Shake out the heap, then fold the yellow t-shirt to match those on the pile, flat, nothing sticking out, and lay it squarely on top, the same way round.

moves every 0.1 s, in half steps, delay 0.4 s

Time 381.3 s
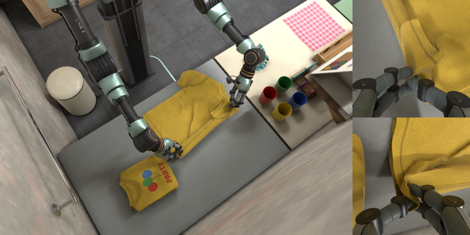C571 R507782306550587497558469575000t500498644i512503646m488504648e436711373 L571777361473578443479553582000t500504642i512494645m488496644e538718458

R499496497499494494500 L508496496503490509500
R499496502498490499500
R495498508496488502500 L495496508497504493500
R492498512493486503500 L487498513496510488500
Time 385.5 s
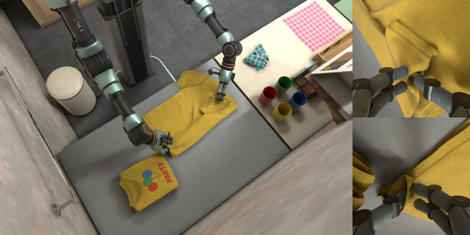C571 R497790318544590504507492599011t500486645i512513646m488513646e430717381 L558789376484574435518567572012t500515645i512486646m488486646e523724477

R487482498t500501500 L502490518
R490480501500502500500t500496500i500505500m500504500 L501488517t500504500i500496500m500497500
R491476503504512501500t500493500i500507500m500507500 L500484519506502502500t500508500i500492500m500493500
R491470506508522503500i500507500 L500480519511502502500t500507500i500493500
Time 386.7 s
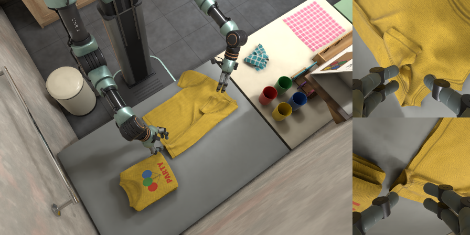C571 R490777318541591500530486594033t500474645i512525647m488524646e423720385 L558780386480580443518560578033t500526646i512476647m488476647e525724485

hold
R495498508506514499500 L495492508504500501500
R491498513512528500500 L490488515511502502500
R488498518515536503500 L488490518512504503500
R487498520514536504500 L486494517512506503500
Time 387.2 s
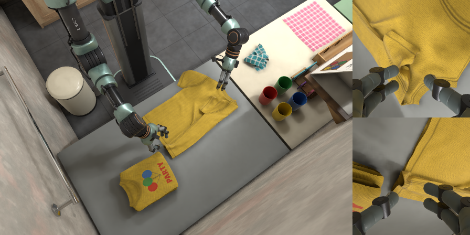C571 R489776319540592499538484591033t500474645i512525647m488524646e423720387 L558779387479581446518558580033t500526646i512475647m488476647e526724485

R487500523514536504500 L485498519512506503500
R487500523515536503500 L482498520513506502500
R486500525515536503500 L480498520513506502500
R485500526513536502500 L480498520512506503500
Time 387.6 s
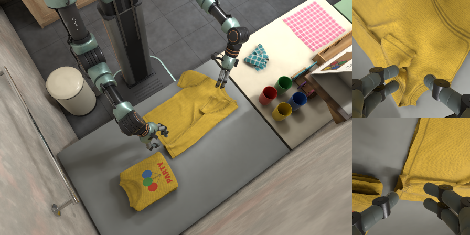C571 R488776321539592499552479582033t500474645i512525647m488524646e422721389 L557777390478584451519553582033t500526646i512475647m488476647e526724485

R484500528513536502500 L478500519512508503500
R485500526515536503500 L477500521513508502500
R485500526515536503500 L477500521513506502500
R486500529515536503500 L477500521512506503500
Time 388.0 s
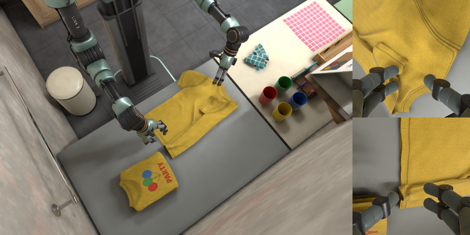C571 R485776326537593499572473564033t500474645i512525647m488524646e420722393 L554777394474588459522546586033t500526646i512475647m488476647e525724484

R483502530515536503500 L477500521512506503500
R484502528514536504500 L476502522512506503500
R483502530514536504500 L474502521513506502500
R486502529515536503500 L477502521513506502500
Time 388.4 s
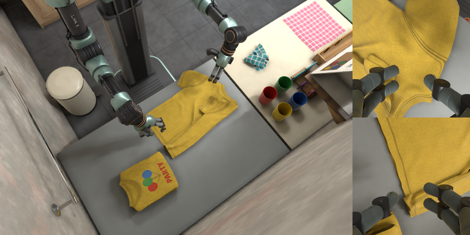C571 R483777331535594499586468540033t500474645i512525647m488524646e418724398 L549778398471591469525538589033t500526646i512475647m488476647e522724483

R486502529513536502500 L478502519513506502500
R484504528515536503500 L478504519512506503500
R484504528515536503500 L478504519512506503500
R485504526515536503500 L481504518512506503500
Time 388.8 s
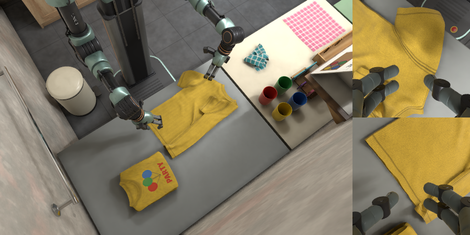C571 R479777337532595500594468513033t500474645i512525647m488524646e416724403 L544778402468592478528531591033t500526646i512475647m488476647e519725482

R487502527515536503500 L482504517513508502500
R486504525515536503500 L486504515513508502500
R487504523515536503500 L487504513513506502500
R489504521512536503500 L490506512512506503500
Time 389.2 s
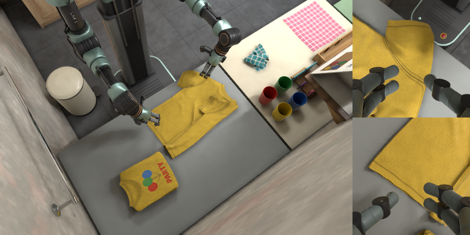C571 R476778342531595501594470485033t500474645i512525647m488524646e414725407 L540779406466593488532524592033t500526646i512475647m488476647e516725480

R489504521514536504500 L490512512
R489506521515536503500 L491522513
R489506517513536502500 L491532513
R489506517513536502500 L492538512
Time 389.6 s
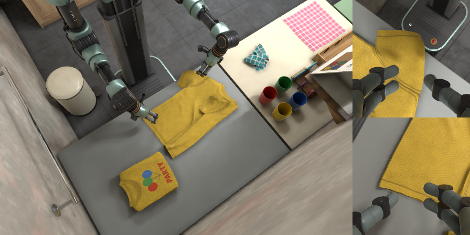C571 R474779347530595504587474459033t500474645i512525647m488524646e412725411 L537780410464593498536515592033t500526646i512475647m488476647e514725477

R491506513515536503500 L495536508
R493508510515534503500 L497532505
R495514508509522501500 L498524503
R495520508 L499516502
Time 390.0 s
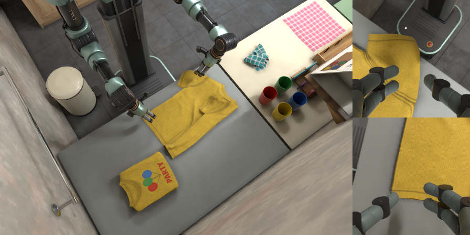C571 R472781351529596505574481435033t500474645i512525647m488524646e410725414 L535785412463593502537513592033t500526646i512475647m488476647e513725477

R493528510 L499512502
R493534510 L499510502
R496534507 L499506502
R498530503
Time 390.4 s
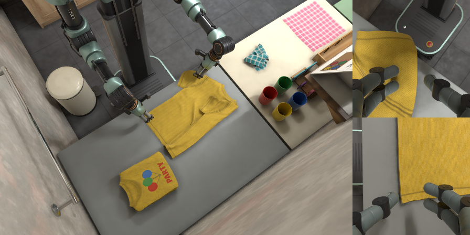C571 R470783353529595508558489419033t500474645i512525647m488524646e409725415 L534792413463593502537513592033t500526646i512475647m488476647e512725477

R499522502 L500502500
R501516503
R501512503
R500508500
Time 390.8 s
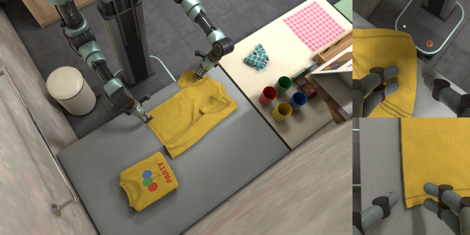C571 R469790355529595508558489419033t500474645i512525647m488524646e408725416 L534794413463593502537513592033t500525645i512475647m488476647e512725477

Lt500501500
hold
hold
R500504500497502498500t500501500i500498499m500499500 L498504499497498501500t500499500i500502499m500503499
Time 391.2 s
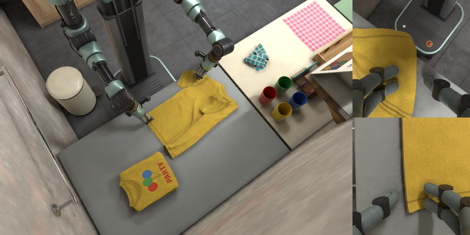C571 R469794355529595508558489419033t500474645i512525647m488524646e409725416 L534794413463593502537512592033t500525645i512475647m488476647e513725477

R501504498493502496500t500507498i500494498m500495499 L498504496494498501500t500494499i500506499m500506499
R502506497t500515496i500488497m500489497 L496506495t500486496i500511497m500512497
R504506493t500516495i500488497m500488497 L496506492t500484495i500512497m500512496
R504504493t500518493i500485495m500485495 L496504492t500481493i500515495m500516495
R503500495t500514495i500488496m500488496 L496500495t500483493i500515495m500515495
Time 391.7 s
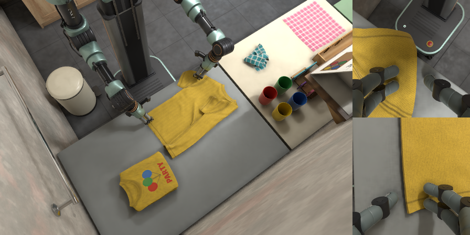C571 R469794355530595507557488419033t500474645i512524646m488524646e409725416 L534794413463593501537513592032t500526645i512476646m488477647e513725477

R503500499t500511496i500489497m500489497 L497500498t500487495i500512496m500513496
R503500499t500508498i500491498m500491498 L497500498t500491497i500509498m500511497
R504500498t500509496i500491497m500490497 L495500497t500491497i500507498
R503500495t500511495i500490496m500489496 L496502495t500490496i500507498m500512496
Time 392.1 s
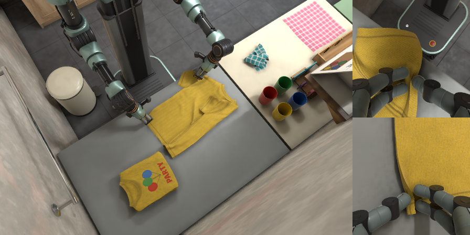C571 R470795353531595505557486419000t500493639i512509642m488510642e409725416 L534795411463593500536515592000t500506639i512491642m488491642e512725477

R503502495t500512495i500490496m500488496 L496502495t500489495i500508497m500513495
R503502495 L496502495i500510496m500511495
Rt500512494i500490496 Lt500490495m500511496
Rt500513493i500489495m500488495 Lt500489495
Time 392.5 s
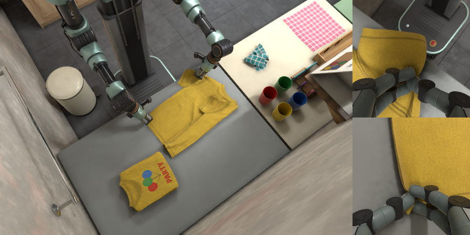C571 R471795353531595505557485419000t500496640i512505642m488507643e410725415 L533795410463593499536515592000t500502639i512497642m488494643e512725476

Rm500487495 Li500510496
Rt500514493 Lm500511495
Ri500489495 Lt500488493i500511495
Lt500487493m500512495
Rm500486494 Li500512494
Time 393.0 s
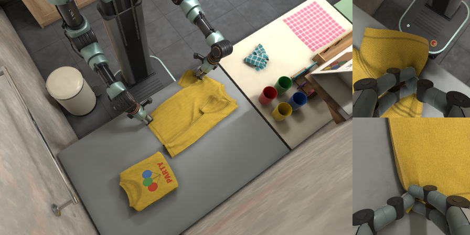C571 R472795352531595505557485419000t500496641i512503643m488506644e410725414 L533795410463593499536515592000t500501640i512497643m488498643e512725475

Rt500515492i500489495
Ri500491496
Lt500487492m500512494
R500502500t500515492m500485494
R500496500i500492496 L497496501
R500490500 L497488501
R501486498t500516491i500491496m500484493 L498482499i500512494m500512494
R500480500 L500480500t500487493
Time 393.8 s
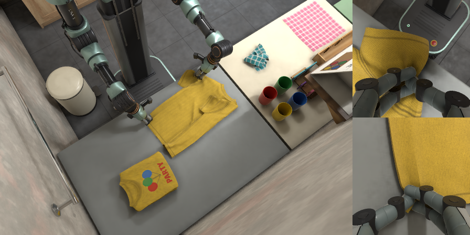C571 R472795352531595505557485419000t500497641i512499642m488506644e410725414 L533794409463593499536515592000t500501641i512498643m488498643e511725475

R500478500i500491495 L500478500
R499482502i500490495m500483492 L499480502i500513494
R500488500t500516490 L500486500t500487492m500512494
Li500514493
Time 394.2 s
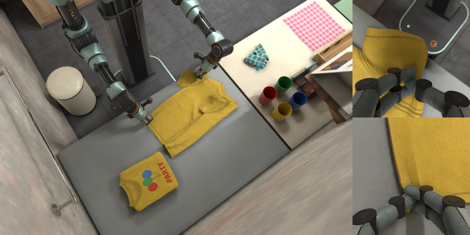C571 R472793352531595505557486419000t500497642i512499643m488506645e410725414 L533792409463593500536515592000t500500640i512498644m488500643e511725475

L500498500
Lm500513494
Lt500489493i500512494m500511494
Lt500495497i500507497m500506497
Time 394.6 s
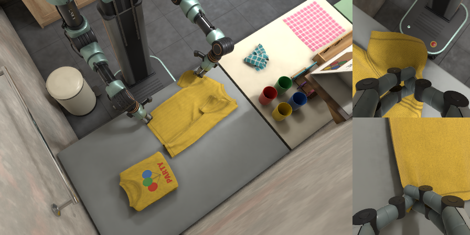C571 R472790352531595505557486419000t500497642i512499643m488506645e410725414 L533789409463593500536515592000t500499641i512498644m488500643e511725475

Lt500501500i500502500m500501500
L499498502497500501500t500504501i500499500m500498501
L498490511487500501500t500510502i500493501m500491502
L495484518477500502500t500522504i500481502m500478503
L495482523473500501500t500528504i500479502m500473503
L495482523470500502500t500523502i500477501m500476501
L495486523470500502500i500486500
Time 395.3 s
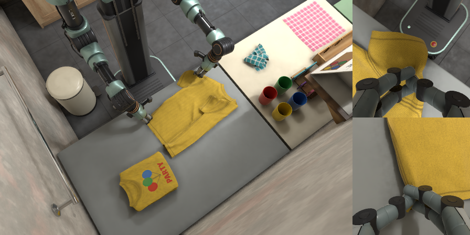C571 R472790351531595505557486419000t500497642i512498643m488506645e410725414 L533789409463593499536515592000t500502641i512497645m488499645e511725475

L494490520470500502500m500493499
L494492520470502502500m500498500
L494494520470502502500
L492498523470502502500
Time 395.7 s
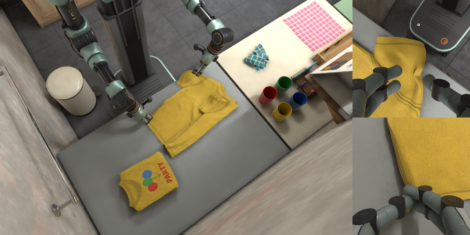C571 R472790352531595505557486419000t500497642i512498643m488506645e410725414 L532786412462591483536532588035t500527645i512477647m488475648e511724488

L490502522472502503500t500499501m500501500
L489504524473504504500i500501500
L489506524473504504500t500499500
L490508522472504503500
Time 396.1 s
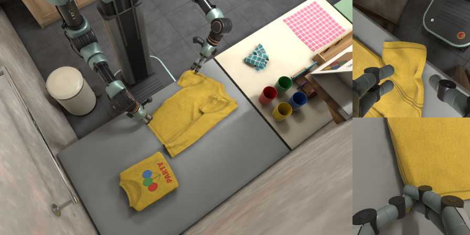C571 R472790351531595505557486419000t500497642i512498643m488506645e410725414 L531784416460585465536550579047t500533645i512469647m488468647e513721503

L491508521472504503500
L493510517473504504500
L495512511475504502500
L498518503483502501500
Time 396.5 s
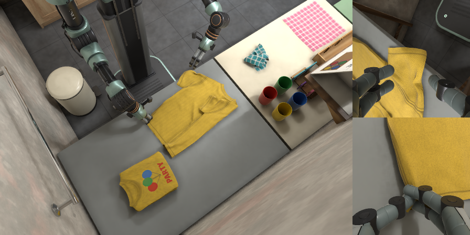C571 R472790351531595505557486419000t500497642i512498643m488506645e410725414 L529785420457575450537565567046t500532646i512469647m488469647e515717514

L496524499
L494530494
L493536493
L491532492
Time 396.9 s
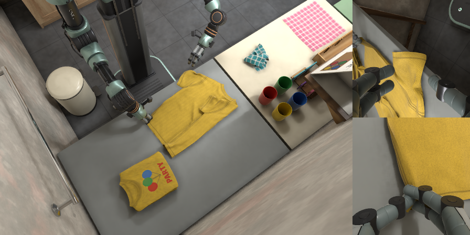C571 R472790352531595505557486419000t500497642i512498643m488506645e410725414 L528787423454564438536577552045t500532645i512470647m488469647e517714519

L493522493
L494512494
hold
hold
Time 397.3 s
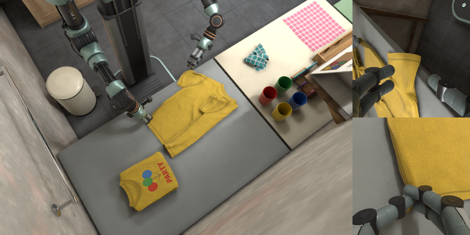C571 R472790351531595505557486419000t500497642i512498643m488506645e410725414 L527793422454561436536579549045t500532645i512470647m488469647e515716515

hold
hold
hold
L502498501
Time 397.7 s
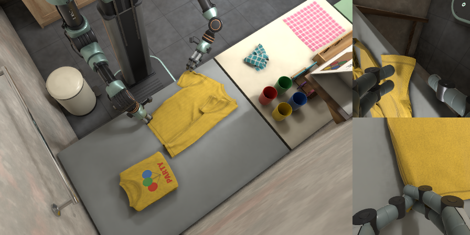C571 R472790351531595505557486419000t500497642i512498643m488506645e410725414 L526796421454562436536579550045t500532645i512470647m488469647e514718512

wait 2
L499500502
hold
Lt500503500i500496500m500497499
L495502497
L493504493t500504500i500496500m500496500
L489504488
L481504485
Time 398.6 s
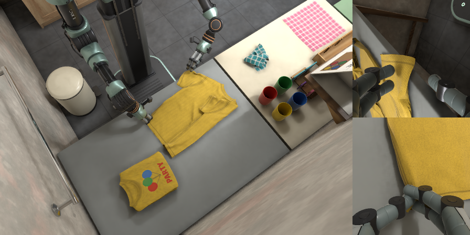C571 R472790351531595505557486419000t500497642i512498643m488506645e410725414 L527797421454562436537579550045t500532645i512470647m488469647e514718512

L474502481
L470500480
L471498479
L472498481i500501500m500501500
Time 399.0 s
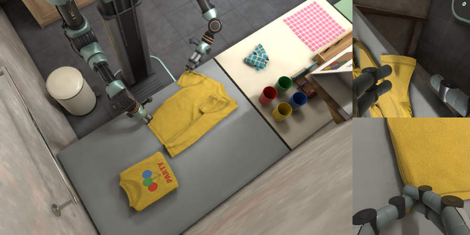C571 R472790351531595505557486419000t500497642i512498643m488506645e410725414 L526797419454562436537579550053t500535645i512466647m488466647e513718511

L477498485t500499500
L482496491t500497500i500503500m500503500
L489492495t500495499i500504499m500504499
L493488500t500497500i500503500m500504500
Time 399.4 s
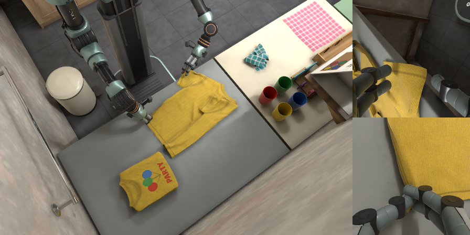C571 R472790351531595505557486419000t500497642i512498643m488506645e410725414 L520798415454562436537579550053t500536645i512466647m488465647e508720508

L498486503t500496500i500503500m500504500
L501486506t500490499i500508499m500508499
L502484504t500496501i500504500m500504500
L502484504t500495499i500505499m500505499
